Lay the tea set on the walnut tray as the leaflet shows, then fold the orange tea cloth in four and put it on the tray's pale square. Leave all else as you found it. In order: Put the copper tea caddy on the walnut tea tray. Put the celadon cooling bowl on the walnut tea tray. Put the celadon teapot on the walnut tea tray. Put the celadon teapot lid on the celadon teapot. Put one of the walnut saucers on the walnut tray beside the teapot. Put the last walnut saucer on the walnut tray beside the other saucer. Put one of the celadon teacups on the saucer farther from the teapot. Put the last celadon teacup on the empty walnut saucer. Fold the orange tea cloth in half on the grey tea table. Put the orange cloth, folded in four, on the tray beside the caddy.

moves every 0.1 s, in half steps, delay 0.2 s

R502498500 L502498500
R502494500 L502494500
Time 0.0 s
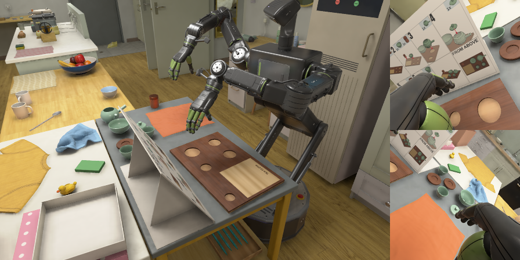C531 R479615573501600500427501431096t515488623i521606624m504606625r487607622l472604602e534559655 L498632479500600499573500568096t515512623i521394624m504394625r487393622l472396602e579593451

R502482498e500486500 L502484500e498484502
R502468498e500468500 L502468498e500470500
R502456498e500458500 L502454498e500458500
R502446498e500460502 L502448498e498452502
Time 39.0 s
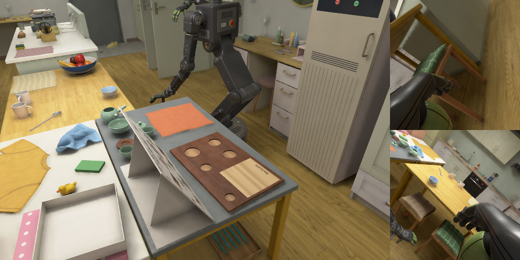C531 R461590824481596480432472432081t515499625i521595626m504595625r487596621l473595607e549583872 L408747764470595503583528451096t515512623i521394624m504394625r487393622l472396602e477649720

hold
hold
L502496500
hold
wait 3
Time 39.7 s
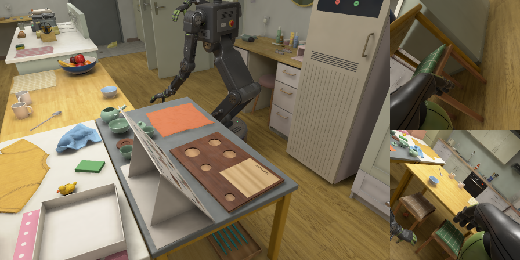C531 R461590824481596480432472432081t515499625i521595626m504595625r487596621l473595607e549583872 L408747764470595503583528451096t515512623i521394624m504394625r487393622l472396602e477649720

L496498492502496500500
L489498480502490500500
L479496465502484498500
L473496449504476498500
L470498433504468498500
L466498415504462498500
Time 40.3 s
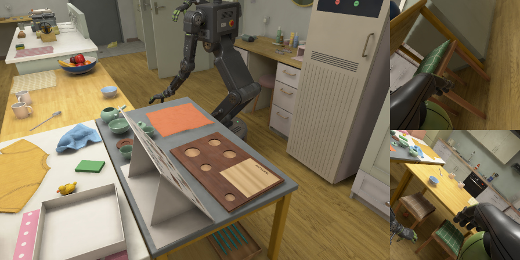C531 R461590824481596480432472432081t515499625i521595626m504595625r487596621l473595607e549583872 L405747760470595502586528457096t515512623i521394624m504394625r487393622l472396602e477649720

L469498403506456498500
L475500389506452498500
L485502384506450496500
L496504376508446496500
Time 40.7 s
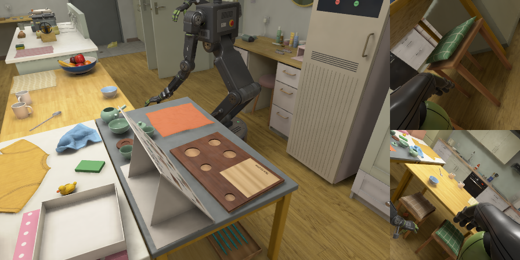C531 R461590824481596480432472432081t515499625i521595626m504595625r487596621l473595607e549583872 L398747739472596498595527488096t515512623i521394624m504394625r487393622l472396602e477649718

L508504374508446496500
L520506377506448496500e508502502
L529508385506450498500
L537508395506452498500
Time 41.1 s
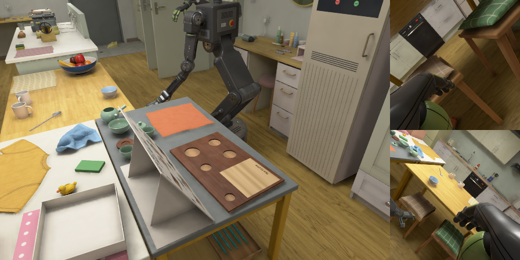C531 R461590824481596480432472432081t515499625i521595626m504595625r487596621l473595607e549583872 L397748715477597494594524523096t515512623i521394624m504394625r487393622l472396602e478649716

L539506407506456498500
L542506421504462498500
L540506437504470498500
L531504453502476498500e502500504
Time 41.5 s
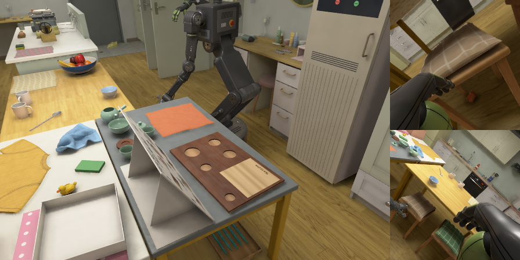C531 R461590824481596480432472432081t515499625i521595626m504595625r487596621l473595607e549583872 L404750692481598491580521556096t515512623i521394624m504394625r487393622l472396602e479649716

L521502469502484498500e498500508
L510500484
L504498494500498500500
hold
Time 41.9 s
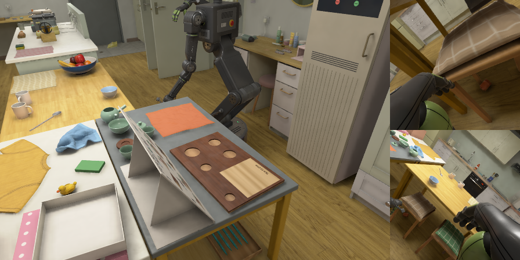C531 R461590824481596480432472432081t515499625i521595626m504595625r487596621l473595607e549583872 L411752681484598490569518570096t515512623i521394624m504394625r487393622l472396602e480649716

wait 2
Lt500502500i500497499m500499500
Lt500509496i500489495m500493497r500497498l500499499
Lt500517490i500481488m500485490r500492495l499493496
Lt501520487i500481487m500483488r500483489l499489492
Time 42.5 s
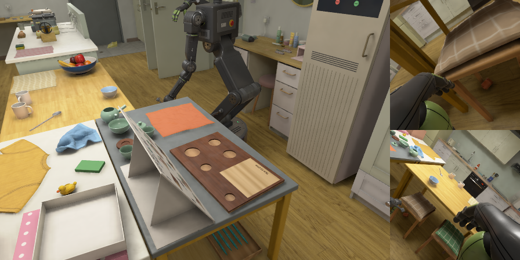C531 R461590824481596480432472432081t515499625i521595626m504595625r487596621l473595607e549583872 L412752680484598490568518571096t515513623i521394624m504394625r487393622l472396602e480649716

Lt504516487i500489490m500484487r500482488l498481484
Lt500509492i500492492m500489491r500488491l499486487
Lt501504496r500493494
Lt497501498i500497497r500495496l499496495
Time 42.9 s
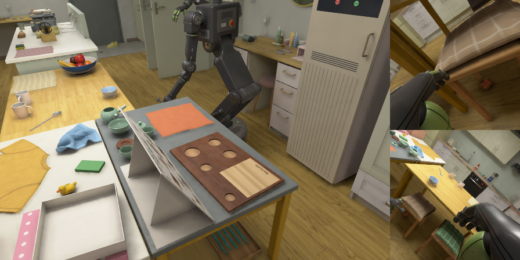C531 R461590824481596480432472432081t515499625i521595626m504595625r487596621l473595607e549583872 L412752680484598490568518571096t516533610i521374611m504376613r487378612l471385595e480649716

Ll499497496
R502500500 L502500500r500498498
R502506500e498510500 L502506500e500508500
R502514500e498518500 L500514500e500516502
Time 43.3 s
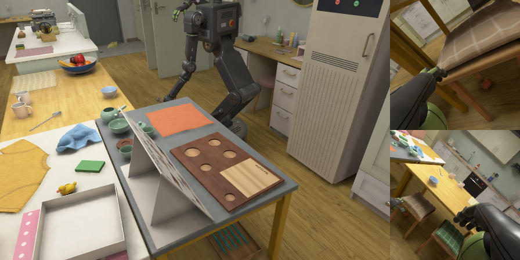C531 R461590824481596480432472432081t515499625i521595626m504595625r487596621l473595607e549583872 L412752680484598490568518571096t515536606i521370607m504370608r487370605l470377586e480649716

R502520498e500524500 L500522500e500524502
R502526498e500528500 L500526500e500530500
R502532498e500536500 L502532500e502536500
R502538500e500540500 L502538500e498540498
